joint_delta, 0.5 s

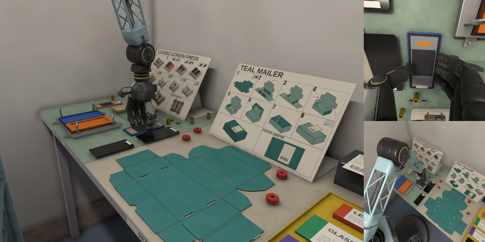R joints 55 61 -1 102 4 17 -80, 415 -524 28, 1 0 -100, 94 35 1, 50, tips 0 -37 176, 30 36 178, 0 36 178, -30 36 178. Torso joints 688. Base. Camera -603 -370 435, 89 -28 -37, -29 -96 1

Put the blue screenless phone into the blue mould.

R498484498508498508503484t500510498i500494499m500494499r500494499 B500500500
